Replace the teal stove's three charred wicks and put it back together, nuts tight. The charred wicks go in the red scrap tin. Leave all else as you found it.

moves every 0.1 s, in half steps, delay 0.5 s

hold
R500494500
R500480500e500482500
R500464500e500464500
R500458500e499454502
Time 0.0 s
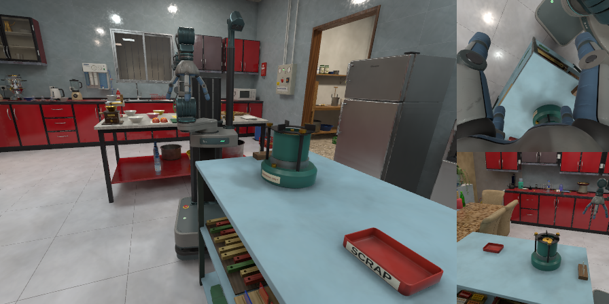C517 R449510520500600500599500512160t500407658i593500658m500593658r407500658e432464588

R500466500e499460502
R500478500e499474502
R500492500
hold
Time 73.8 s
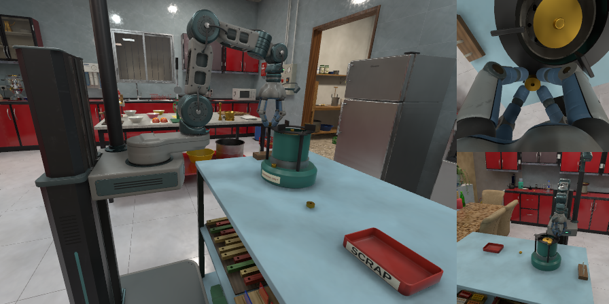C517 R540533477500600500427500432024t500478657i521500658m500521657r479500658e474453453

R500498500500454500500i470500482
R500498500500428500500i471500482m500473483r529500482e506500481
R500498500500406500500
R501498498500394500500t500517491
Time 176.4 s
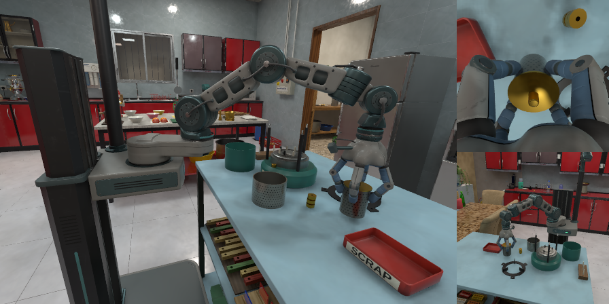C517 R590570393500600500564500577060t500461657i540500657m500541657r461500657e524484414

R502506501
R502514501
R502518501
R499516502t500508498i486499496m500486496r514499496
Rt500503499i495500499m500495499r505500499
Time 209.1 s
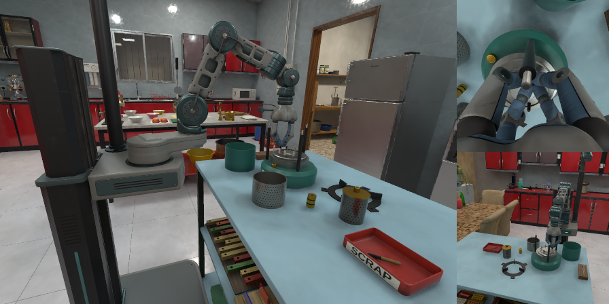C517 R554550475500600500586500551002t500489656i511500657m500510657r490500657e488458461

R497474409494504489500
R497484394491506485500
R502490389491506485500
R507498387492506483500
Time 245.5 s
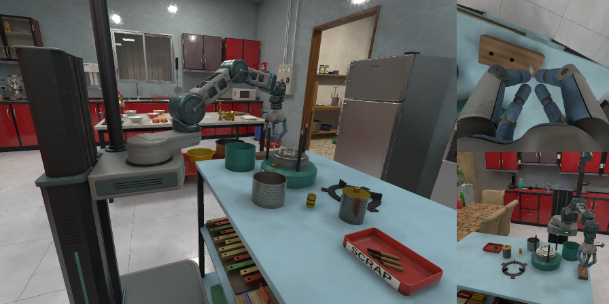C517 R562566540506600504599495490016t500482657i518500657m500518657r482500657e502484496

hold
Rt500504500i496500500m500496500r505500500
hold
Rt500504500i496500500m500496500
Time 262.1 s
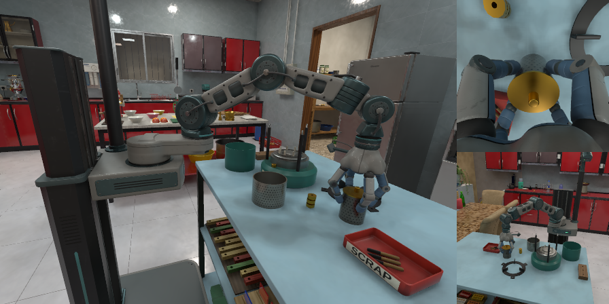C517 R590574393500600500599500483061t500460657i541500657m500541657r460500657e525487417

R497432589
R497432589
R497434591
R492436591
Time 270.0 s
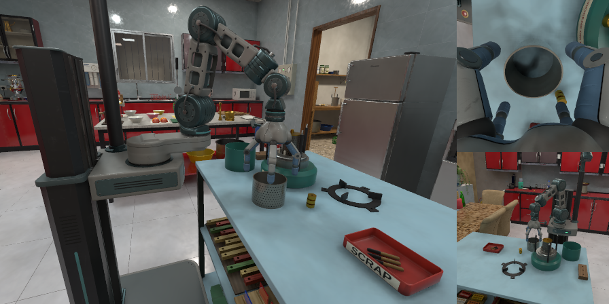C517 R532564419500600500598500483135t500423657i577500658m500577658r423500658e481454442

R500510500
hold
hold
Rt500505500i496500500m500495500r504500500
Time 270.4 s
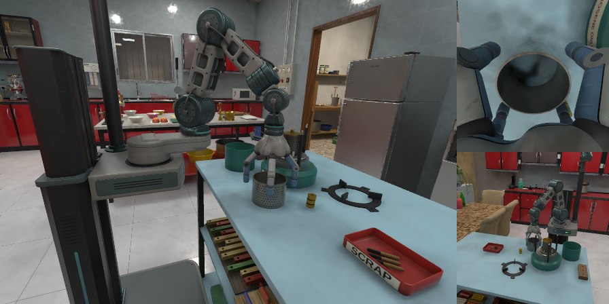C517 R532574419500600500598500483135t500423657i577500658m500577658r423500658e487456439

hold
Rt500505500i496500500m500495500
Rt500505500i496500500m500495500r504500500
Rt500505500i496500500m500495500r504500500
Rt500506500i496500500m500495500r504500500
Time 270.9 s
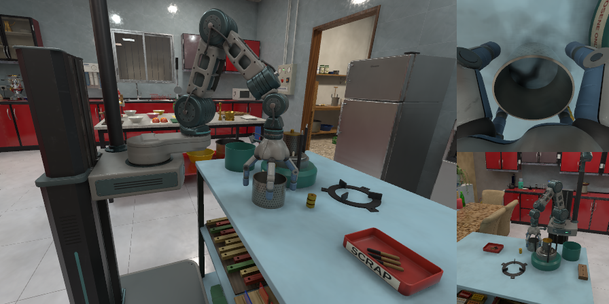C517 R532575419500600500598500483135t500423657i577500658m500577658r423500658e488457439

Rt500506500i496500500m500495500r504500500
Rt500505500i495500500m500495500r504500500
Rt500505500i495500500m500495500r504500500
Rt500500501i495500500m500499500r504500500
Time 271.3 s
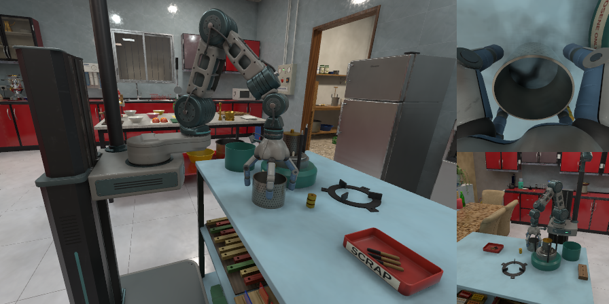C517 R532575419500600500598500483121t500430657i572500658m500571658r428500658e488457439

Rt500499500i495500500r504500500
Ri500500499r504500500
Ri501500500r504500500
Rt500504500i493500500m500493500r506500500
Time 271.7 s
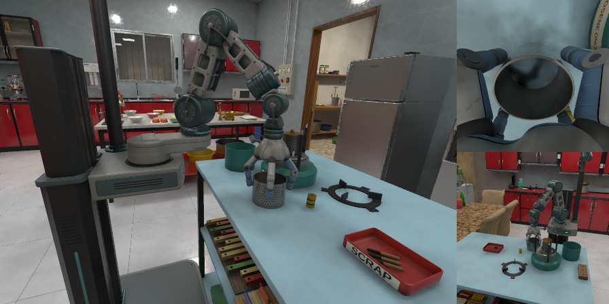C517 R532575419500600500598500483111t500436657i567500658m500566657r432500658e488457439

Rt500509500i485500500m500486500r513500500
Rt500513500i479500499m500480499r519500499
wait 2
R500490500m500481499
R500474500
R500448504
R502426514
R504410530
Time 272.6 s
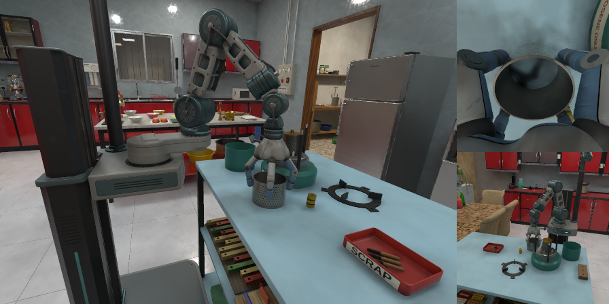C517 R532575419500600500598500483107t500438658i564500658m500565658r437500658e488457439

R505400542e442490546
R505396548e445494545
R506396551
R508396550
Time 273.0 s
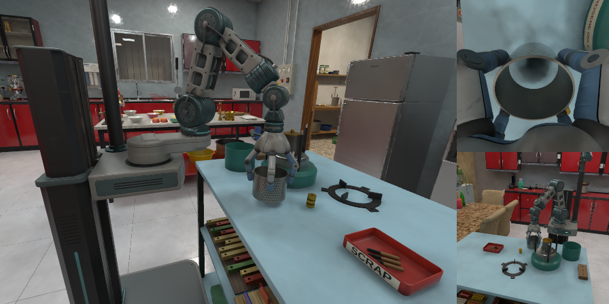C517 R532566420500600500598500483107t500438658i564500658m500565658r437500658e481454442

R514398552
R521404560
R533412568
R547426571
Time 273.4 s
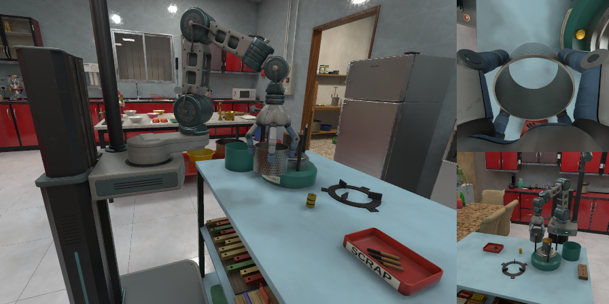C517 R533545429500600500598500483107t500438658i564500658m500565658r437500658e469453451

R560442577
R571460580
R578476579
R576492569
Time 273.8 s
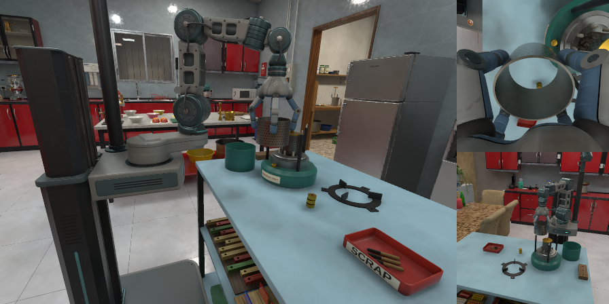C517 R537524441500600499598500483107t500438658i564500658m500565658r437500658e466453454

R569502557
R550506540
R531506525
R515502511
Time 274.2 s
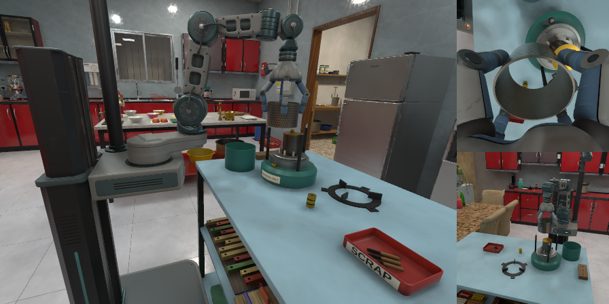C517 R550515458499600500598501483107t500438658i564500658m500565658r437500658e479455456

R505500502
R501500498501500498500t500510499i481501498m499481499r518501498
Ri481501499m499480499r518501499
Ri481501499m499481499r518501498
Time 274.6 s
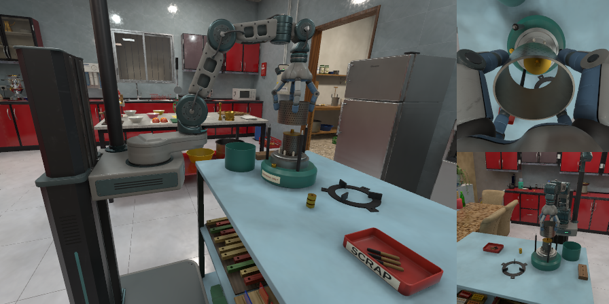C517 R561516467499600500598501483107t500438658i564500658m500565658r437500658e490458459

Ri481501499m499480499r518501499
R500504500i481502499m499480499r518502499
R500514500i481502499m499480499r518502499
R502532501i481502499m499480499r518502499
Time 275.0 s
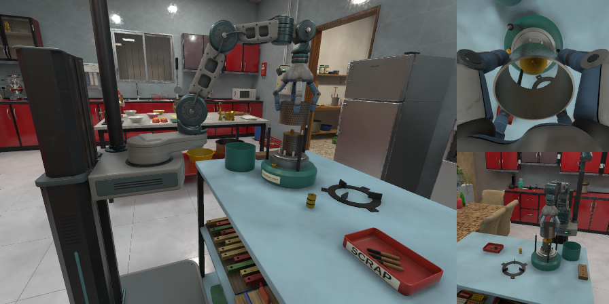C517 R561516467500600500598500483107t500438657i564500658m500565658r437500658e490459459

R502554501i481502499m499481499r518502499
R500576500i481502499m499480499r518502499
R498592499i482502499m499480499r518502499
R500592500i482502499m499481499r518502499
R500578500i482502499m499480499r518502499
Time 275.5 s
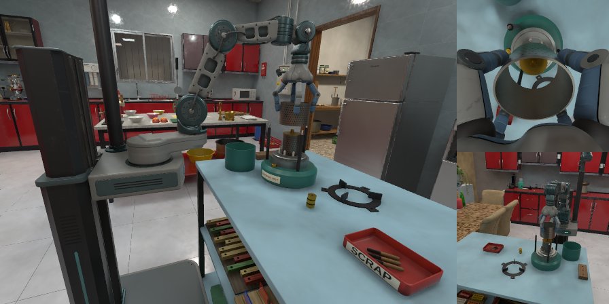C517 R562518467500600500598500483107t500438657i563500658m500565658r437500658e490459459

R500556500i482502499m498480499r518502499
R498536499i483502499m498480499r518502499
R500524500i483502499m498481499r518502499
R500518500i483502499m498481499r518502499
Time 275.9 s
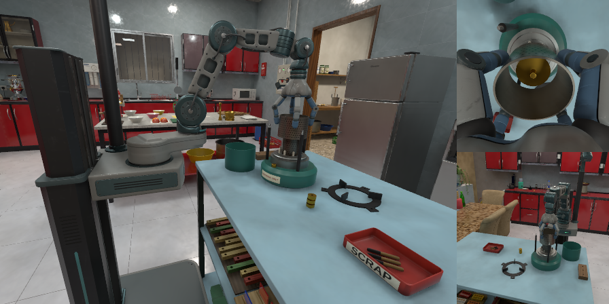C517 R562535467500600500598500483107t500438657i563500658m500565658r437500658e491459460

R500512500i483502498m498480498r518502498
Ri483503498m498480498r518503498
Ri483503499m498480499r518503499
Ri483503499m498481499r518503499
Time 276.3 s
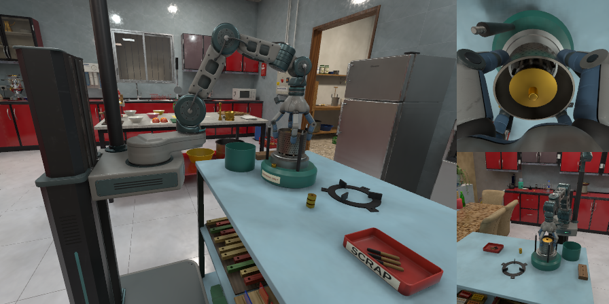C517 R562546467500600500598500483107t500438657i563500658m500565658r437500658e493460460

Ri483503499m498480499r518503499
R500502500t500507499i487502499m498485499r514502499
Rt500502500i496501500m499495500r505501500
Rt500499500i501500500m500501500r499500500
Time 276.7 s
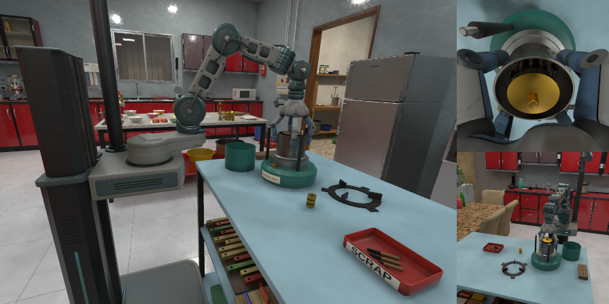C517 R562548468500600500598500483108t500438657i563500657m500565657r437500658e493461460

Rt500497500i503500500m500503500r497500500
Rt500495500i504500500m500505500r495500500
Rt500485500i514500500m500514500r485500500
Rt500487500i512500500m500511500r488500500
Rt500492500i508500500m500506500r492500500
hold
Rm500499500
hold
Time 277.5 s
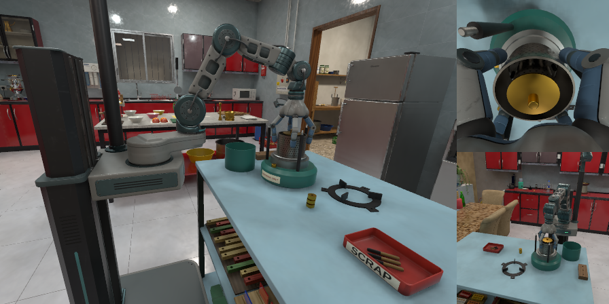C517 R562548468500600500598500483122t500431657i569500658m500572657r430500658e493461460

hold
R498488499
R498472499
R498450499
R495434498
R477428492
R457434489
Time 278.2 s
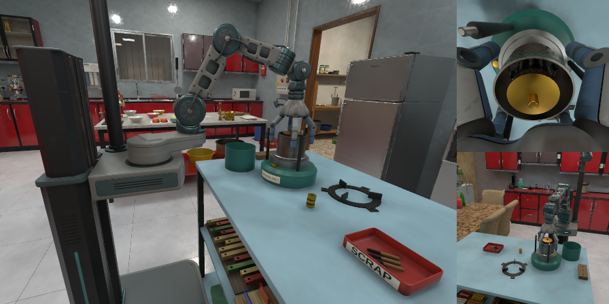C517 R562547467500600500598500483135t500423657i577500658m500577657r423500658e493461460

R431448502
R414464525e417480520
R406484548
R405502565t500494500i506500500m500506500r494500499
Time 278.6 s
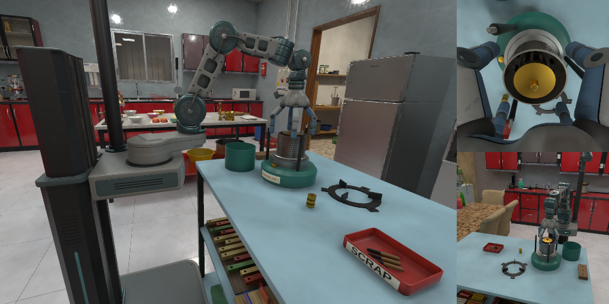C517 R560535467501600500598499483135t500423657i577500658m500577657r423500658e488458459

R413518573t500485500i515500500m500515500r485500499
R417526577i514500500
R421532578r491500500
R425540578
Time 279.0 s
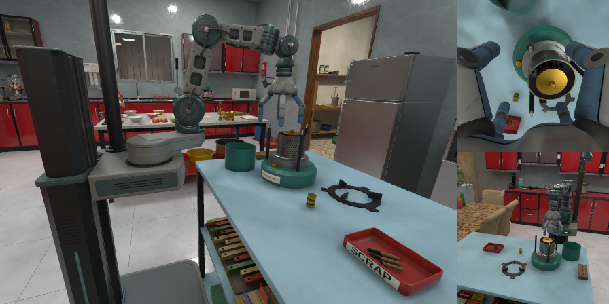C517 R543527471501600501598499483135t500423657i577500658m500577657r423500658e472454462

R434556569i501500500
R445574559
R462582540
R477578522
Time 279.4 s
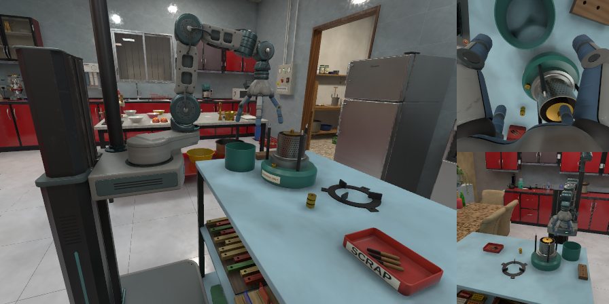C517 R526532486501600500598499482160t500408657i591500658m500592657r408500657e457453466

R490558508
R497536503
R500516500
hold
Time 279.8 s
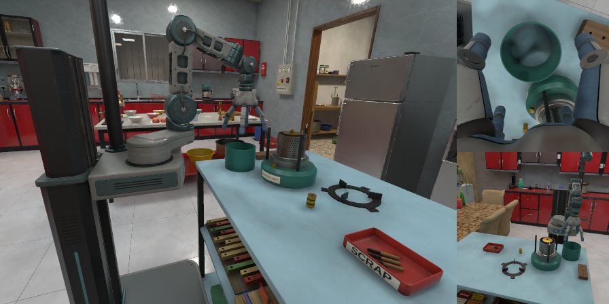C517 R514546498500600500598500482160t500408657i593500657m500592657r408500658e453453470

R501500498
hold
hold
R500508500
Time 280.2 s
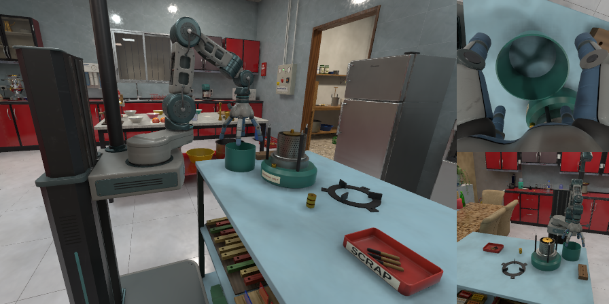C517 R512555499500600500598500483160t500408657i593500657m500592657r408500658e456453472

R501520498
R499538497
R499550497
R500552500
R500544500
R500532500
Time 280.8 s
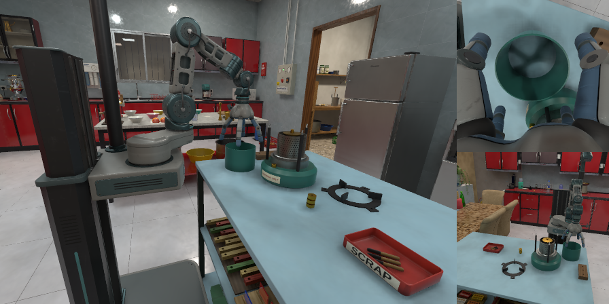C517 R512556499500600500598500483160t500408657i593500657m500592657r408500658e457453472

R500520500
R498510499
hold
R500500500
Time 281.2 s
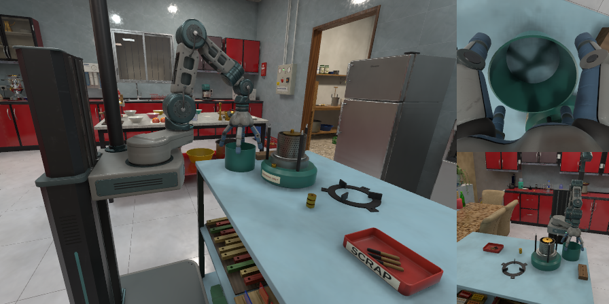C517 R512566499500600500598500483160t500408657i593500657m500592657r408500658e463455475

Rt500505500i495500500m500495500r505500500
hold
Rt500505500i495500500m500495500
Rt500505500i496500500m500495500r504500500
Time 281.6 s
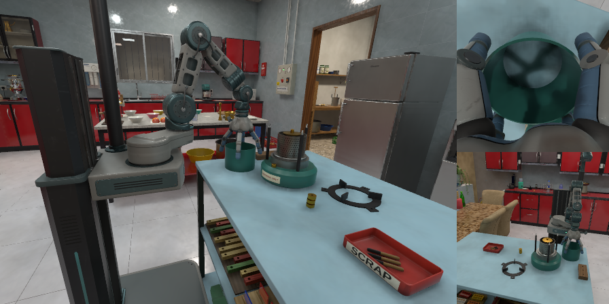C517 R512570499500600500598500483160t500408657i593500657m500592657r408500658e465455476

Rt500505500i495500500m500495500r504500500
Rt500499500i501500500m500498500r504500500
Rt500504501i494500502m500494502r506500502
Rt500513503i481500504m500482504r517500504
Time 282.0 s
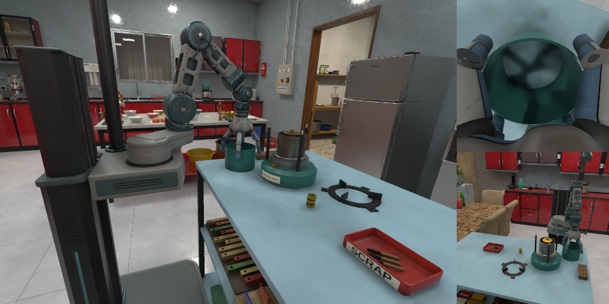C517 R512570499500600500598500483156t500413657i588500658m500587658r412500658e465455476

Rt500522503i468500504m500470504r528500504
Rt500521503i467500503m500468503r531500503
Ri469500503r530500503
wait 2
R500490500
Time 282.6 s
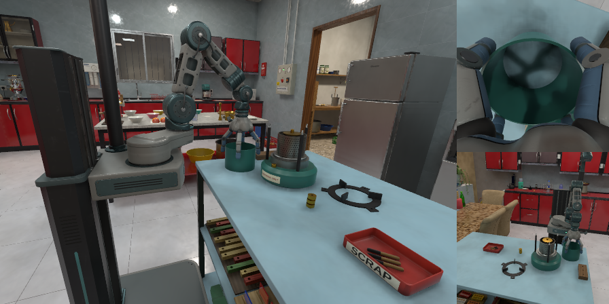C517 R512570499500600500598500483145t500418658i583500658m500582658r418500658e465455476

R500476500
R500452500
R501430498
R501408498
R501396498
R503390497
R506388496e470498489
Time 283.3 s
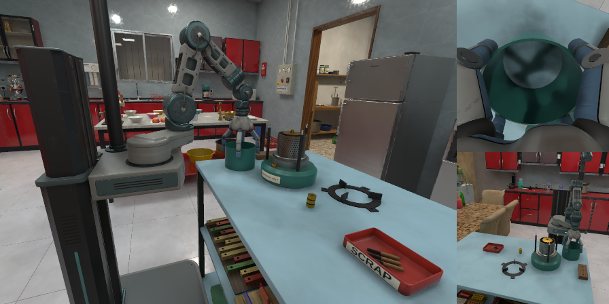C517 R512567499500600500598500483144t500419658i582500658m500582658r418500658e462454474

R512390492
R518392488
R529394480
R536398473
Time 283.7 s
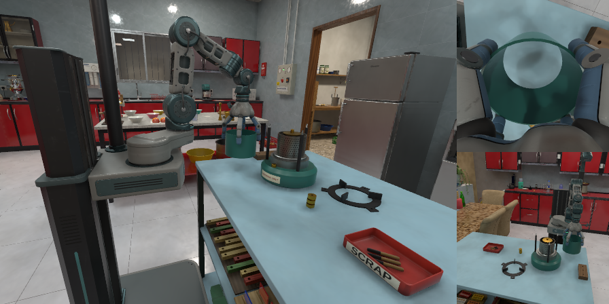C517 R512548499501600500598500483144t500419658i582500658m500582658r418500658e452453469

R546408466
R558418458
R571436449
R581454442
